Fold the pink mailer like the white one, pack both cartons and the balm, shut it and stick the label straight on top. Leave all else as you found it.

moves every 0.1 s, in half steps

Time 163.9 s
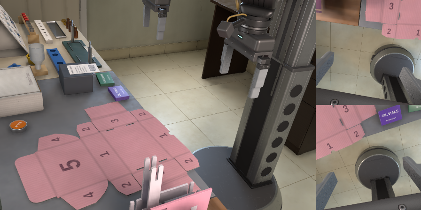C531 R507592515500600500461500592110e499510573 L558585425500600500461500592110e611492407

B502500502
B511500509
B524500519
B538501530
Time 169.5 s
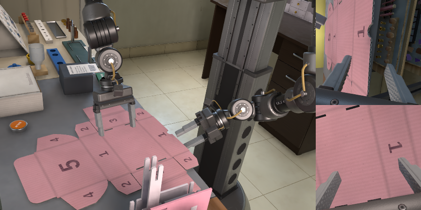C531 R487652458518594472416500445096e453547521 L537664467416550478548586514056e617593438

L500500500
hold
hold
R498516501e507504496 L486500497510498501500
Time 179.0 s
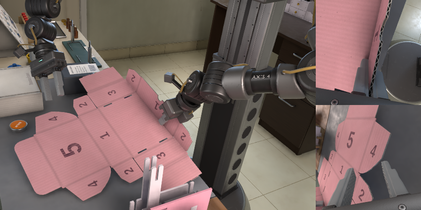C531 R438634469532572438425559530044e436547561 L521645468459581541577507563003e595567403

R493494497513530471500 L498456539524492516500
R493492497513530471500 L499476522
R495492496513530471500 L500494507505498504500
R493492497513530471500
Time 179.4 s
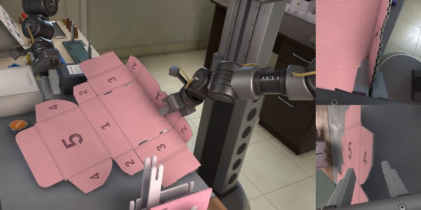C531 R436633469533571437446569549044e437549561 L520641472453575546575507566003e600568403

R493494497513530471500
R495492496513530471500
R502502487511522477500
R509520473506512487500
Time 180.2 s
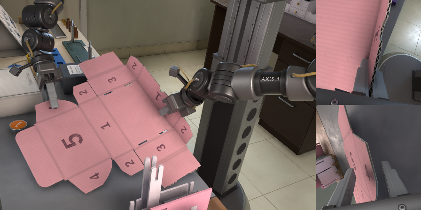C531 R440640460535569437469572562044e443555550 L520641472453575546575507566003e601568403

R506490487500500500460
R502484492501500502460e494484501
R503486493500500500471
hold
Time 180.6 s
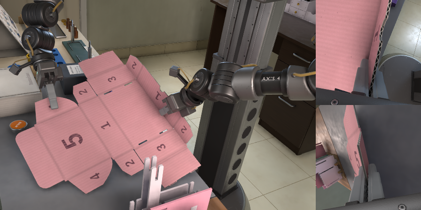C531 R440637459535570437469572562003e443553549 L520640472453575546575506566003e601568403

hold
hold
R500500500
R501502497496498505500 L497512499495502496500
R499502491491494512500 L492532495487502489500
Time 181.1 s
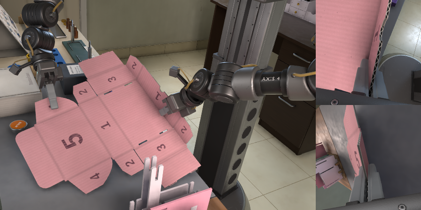C531 R440637458534569436468572561002e443554549 L520641472453575546575506566003e601568404

R501504486487492517500 L491538494485500488500
R501506486484490519500 L492526495
R504506488482490520500 L495522496491498494500
R504502491481492523500 L492534495487500489500
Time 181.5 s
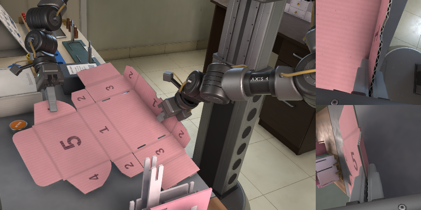C531 R440638456530566431456573552002e443556551 L519647471458581541575506565003e595569405

R505498492480494524500 L491536494484500489500
R504498495480494524500 L492524495e467502508
R506498499480494524500 L493518497491500494500
R510500501479496527500 L490534495487500489500
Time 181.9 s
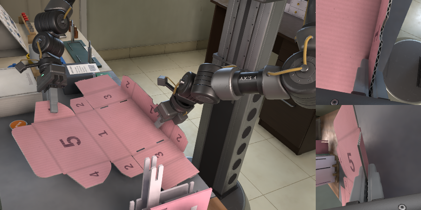C531 R440638455522561424443571540002e444559557 L518652470463586535576506565003e589570407

R510500505477498528500 L490538495485500488500
R510500508476498526500
R512502512480496524500e510520531 L491518496492500495500
R516504514483496522500e508514525 L489536493488500491500
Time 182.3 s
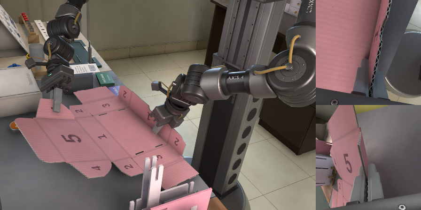C531 R441638455513553416432566531002e446564564 L517658469469590529576506564003e583572411

R518508517487494522500 L489542493485500491500
R520510521492490521500 L491526494
R531502528491482524500
R546486537491470531500
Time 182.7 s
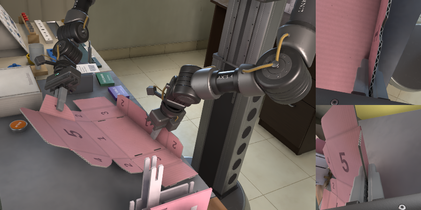C531 R443638459506545411421557523003e448566569 L516663469474594523577506564003e578573414

R558476544491456536500
R559474546490448534500
R556482545491446536500 L495508496496500505500
R550490544492448537500 L495508496489500513500
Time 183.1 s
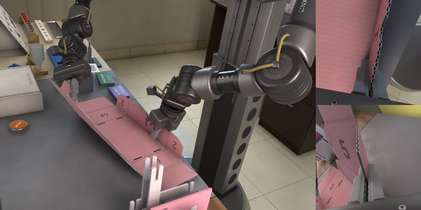C531 R451633466517539410409541500003e445563577 L516663469473594523577506564003e578573414

R547494542496450543500 L495508496482500520500
R546498540499452545500 L496508498481500523500
R545502538501456548500e468450494 L499508498481500523500
R542508538505460551500 L500508500481500523500
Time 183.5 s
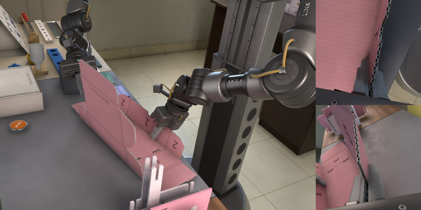C531 R460632475533541415406510468003e441556578 L515663469459591512574525562003e584575414

R539512537506464552500 L500510500480500521500
R538516535508468556500 L501510502481500519500e508514514
R537518534508472559500 L503510501485500514500e500510512
R535518530508476559500
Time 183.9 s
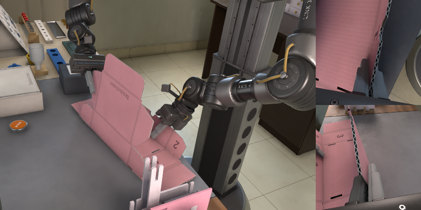C531 R467633481533553422416479450003e437550579 L515663469446584502569543558003e588577415

R529522529509480558500
R528524527509482560500 L502510499497498495500
R529526524507484561500
R533528524502484560500
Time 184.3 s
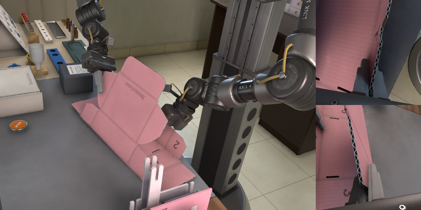C531 R472637487520564425436451441003e437549579 L515663469445584502569544558003e588577415

R528524518500486549500
R518514510
R501502495507500500510e494490483
R486490481515506474500e481468472
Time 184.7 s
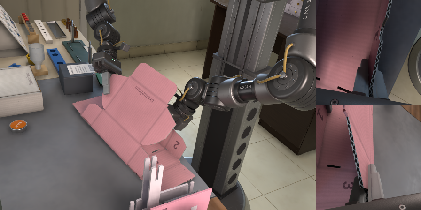C531 R475639489513565425451438438007e438552580 L516663469445584502569544558003e588577415

R473480472521510457516e475454466
R470476469522510447500e478458471
R467478469518510445500e486470473 L500510500503500498500
R467482469513510445500e493486474 L500510500506500494500
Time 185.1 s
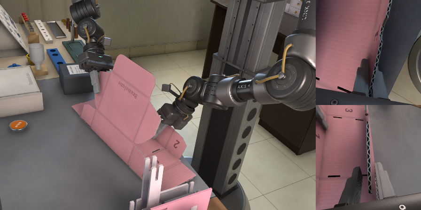C531 R470635484530567432432464436023e434545574 L516663469447585500569543558003e587578416

R465486470512512446506e500498477 L500510500508500490500
R464490468510514447500e506510475 L500510500507500489500
R464494468510516447500 L500508500509500488500
R463496466510518447500 L500508500510500489500
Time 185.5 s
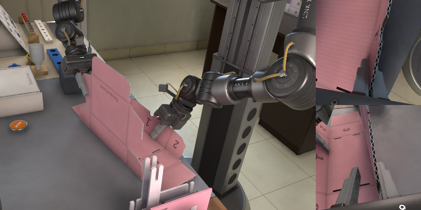C531 R463633478546558433419496441029e435546570 L516663469453588505572536560003e586577415

R462500465513520448500 L500508500509500492500
R461504463512522451500
R460504468510524452500
R455502480508526455500
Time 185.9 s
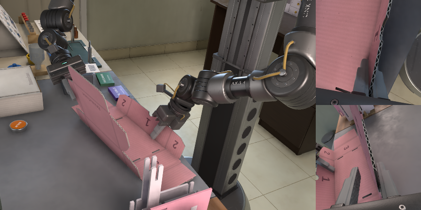C531 R457633472554547430416524452029e440554564 L515663469456589507573531561003e585576415

R445494510503530463500
R433482548498532473500
R435480566500536481500
R452488553509536488500
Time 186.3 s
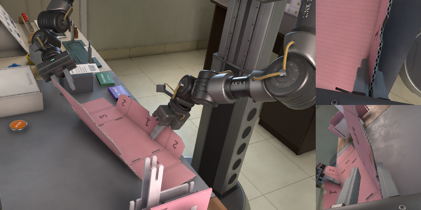C531 R446631476549537421416545469029e441558573 L515663469456589507573531561003e585576415

R473502528521538492500
R486512511532538495500e491482547
R494518506538538498500e489478532
R498520504541538498500e488478519
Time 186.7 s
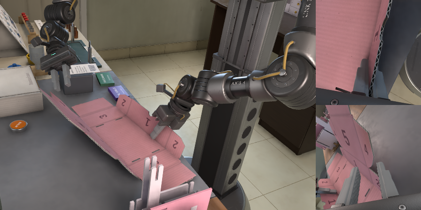C531 R441632481530547417415552498029e440555584 L515663469456589507573531561003e585576415

R500524507541540498500e492484510
R500526507541540498500
R501528509541540498500
R502532511541538498500
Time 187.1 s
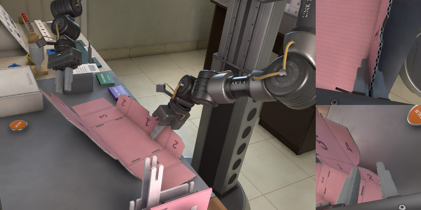C531 R441637483508570429421548538029e439553584 L515663469456589507573531561003e585576415

R504528510532530499500
R501516506519518500500
hold
hold
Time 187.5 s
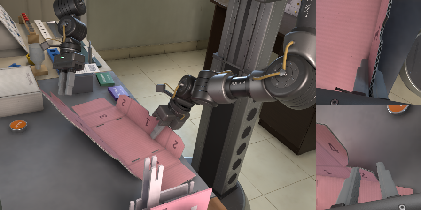C531 R441640485499580440428541556029e439553581 L515663469456589507573531561003e585576415

hold
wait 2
R500502496
hold
hold
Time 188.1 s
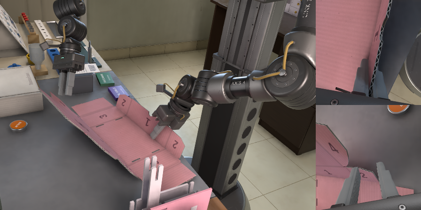C531 R441640484499580440428541556029e439553580 L515663469456589507573531561003e585576415

hold
R492536486500500500472
R485568476
R489584467
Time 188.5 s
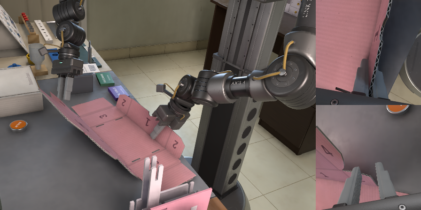C531 R440644483499580440428541556025e441557577 L515663469456589507573531561003e585576415

R496574463e528540438 L502506499502500499500
R515556456
R531536455
R542506488
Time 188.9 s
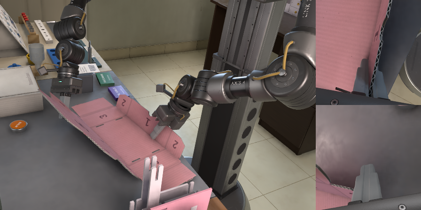C531 R442658474500580440428541555000e446564566 L515663469456590507573531561003e585576415

R544482529
R555468551
R572470545e493492554
R586476522e501500528
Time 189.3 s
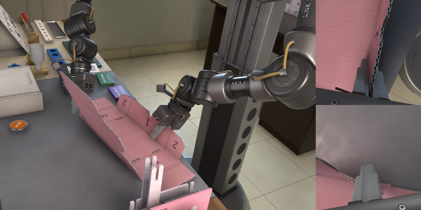C531 R452653481499580440428541556000e445563575 L516663469456589508573531560003e585576415

R589484497
R584494479
R570502469
R553508456
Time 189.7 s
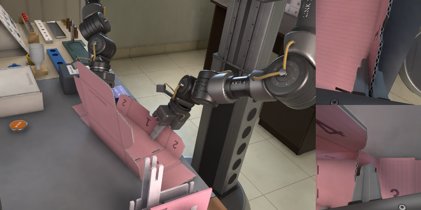C531 R467652478499580440428541556000e448566573 L516663469456589508573531561003e585576415

R539514448
R520520445e518516442
R507522446
R497520457
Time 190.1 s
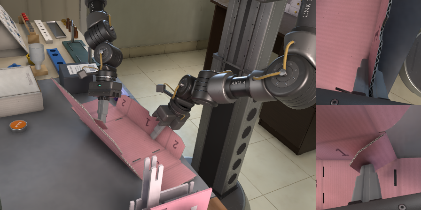C531 R473654470499580440428541556000e452570564 L516663468456590507573531561003e585576415

R496516470
R495508484
R499500498
R513478529
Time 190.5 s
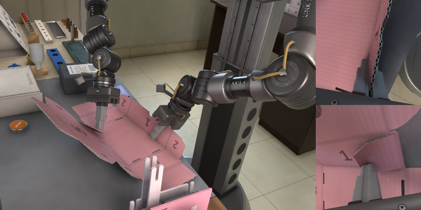C531 R472657465499580440428541556000e453571560 L516663468456590507573531561003e585576415

R526456562
R530444587
R525446595e472474588
R519452601e475470590
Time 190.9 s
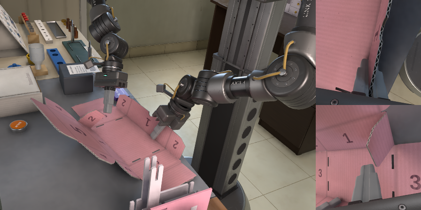C531 R477647479499580440428541556000e449568574 L516663468456590507573531561003e585576415

R516460603e482470593
R524474608
R533490608
R546500603
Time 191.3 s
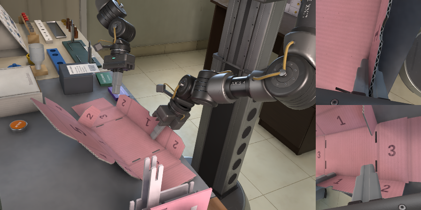C531 R481642496499580440428541556000e447564592 L516663468456590507573531561003e585576415

R551508595
R547526565e532518548
R537550534e531528516
R527576502
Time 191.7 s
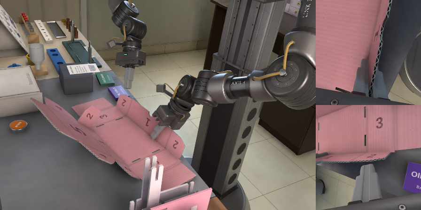C531 R491646512499580440428541556000e453566603 L516663469456590507573531561003e585576415

R519584489
R488554477
R455510469
R441482461
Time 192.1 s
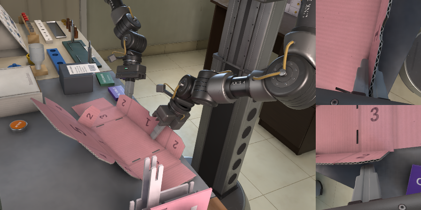C531 R489657509499580440428541555000e456571598 L516663469456590507573531561003e585576415

R453480458e470480469
R472482447e478490457
R487482440
R503488440
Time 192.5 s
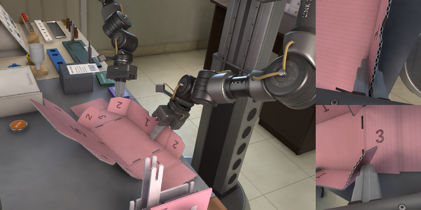C531 R483654501499580440428541555000e452569591 L515663468456590507572531562003e585576415

R516492441
R526496451
R533498461
R537504473
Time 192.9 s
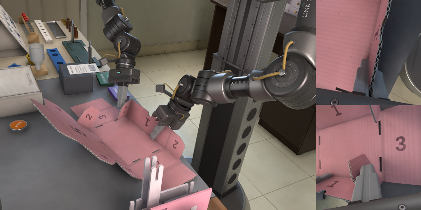C531 R486652491499580440428541556000e454572584 L515663468456590507572531562003e585576415

R541506479e517520473
R538508489
R532506495
R521506499
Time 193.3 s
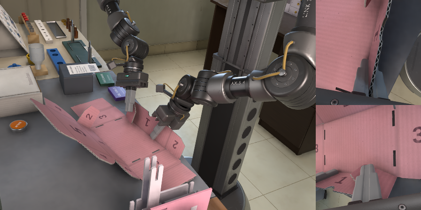C531 R493653488499580440428541556000e457576580 L515663468456590507573531561003e585576415

hold
hold
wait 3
R499502503
hold
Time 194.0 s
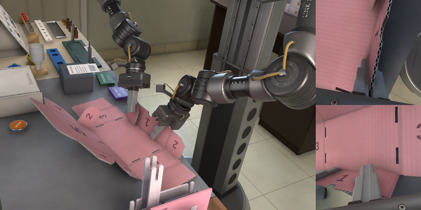C531 R495654487499580440428541556000e457577580 L515663468456590507573531561003e585576415

hold
hold
R473468498
R447440497
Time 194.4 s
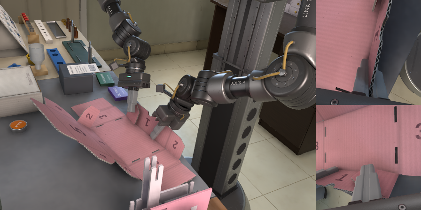C531 R494653488499580440428541556000e457576580 L515663468456589507573531561003e585576415

R440426513500502504500
R462442537502504508500e468462536
R486456569502508515500e490480560
R502470588503508520500e515498578 L503504501503500501500
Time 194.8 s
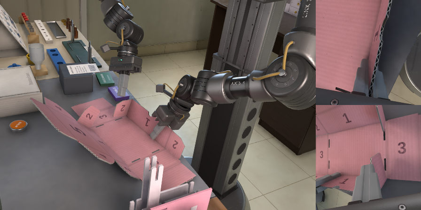C531 R486641492495580441427538557000e450568587 L515663468456590507573531561003e585576415

R513494595503508520500e539518584 L503484501509500506500
R513520583503508517500 L503466501515500512500
R514556569502508515500 L502466499513500511500
R513582553502506515500 L500482500
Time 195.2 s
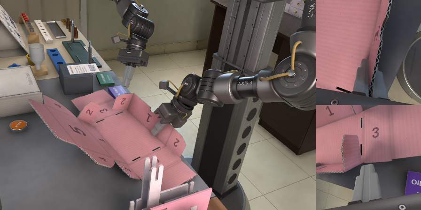C531 R488643510482580443427528562000e458573601 L516658468452587513571531563003e589575412

R505592527
R490584504
R476560484e502510473 L500500500501500502500
R469542477e489502471
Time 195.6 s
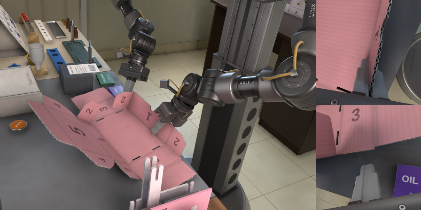C531 R487659513478579443426524563000e465578600 L515658469451586513571531563003e590574411

R461520467e482494471
R458508465e480492475 L500504500
R467498473 L500514500498500497500
R484498486 L499528503493500493500
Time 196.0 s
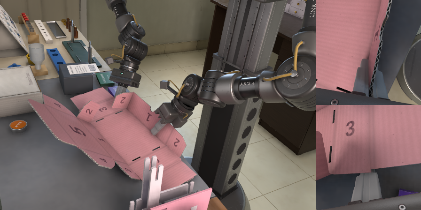C531 R481661507478579443426524563000e462577595 L515658468451586513571531564003e590575412

R491498494 L502532503490502492500
R492496495 L504530502490504492500
R492484498
R493470500 L507516500
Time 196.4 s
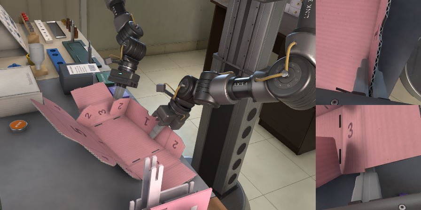C531 R479661506478580444426524563000e461577595 L515662468454588507571532563003e587577415

R503458489 L508512502500506496500
R517454473 L508512502
R527458460
R531466458e504512467
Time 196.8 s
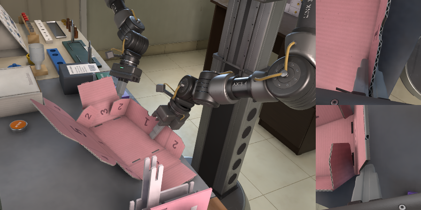C531 R481654504478580444426524563000e460576594 L515663468454589507571532563003e586577415

R530478461
R527486464
R523494472
R519496477
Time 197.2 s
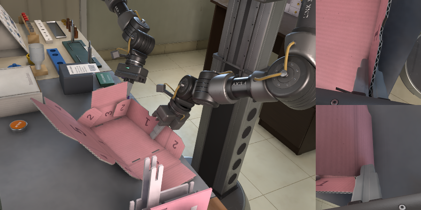C531 R487650496477580444426524563000e462579588 L515663468455589507572532562003e586577415

R513498483
R506498494
R490508530
R481512565e488480554
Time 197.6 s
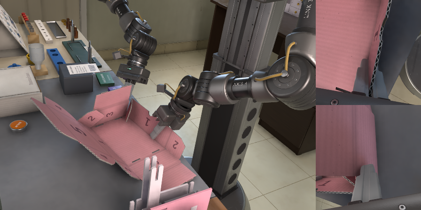C531 R487650496477580444426524563000e463580588 L515663468455589507572532561003e586577415

R503498585e498482567
R533478581e515494559
R539476551
hold
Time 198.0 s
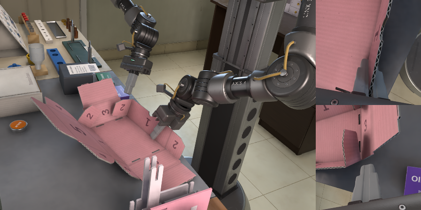C531 R491648511478579443426524563000e464578599 L515663468456589507573531561003e586576415

R501498502
hold
hold
hold
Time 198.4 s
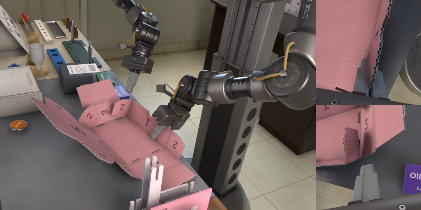C531 R491648511478579443426524563000e464578600 L515663468456589507573531561003e586576415

R511478487510492505526 L501504502
R518458475522484513500 L501502502
R520450467526476515500
R518464472522472517500
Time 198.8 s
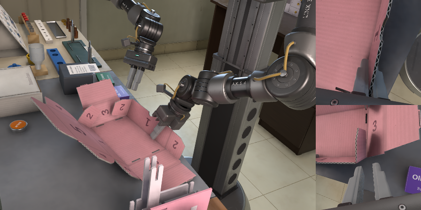C531 R493642508478584450420513558023e464579594 L515663468456589507573531561003e586577415

R513476478518468517500e482496455
R515482482513464518500
R510486482512464516500
R515490482511462514500
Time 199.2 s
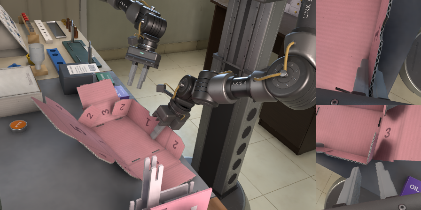C531 R496638504479586453408498539026e461578587 L516663469456589507573531561003e586577415

R513492483508464514500e506502506
R512496485508464514500e508504505
R511498484508462514500e513510506
R511500484508462514500e520516506 L500502500
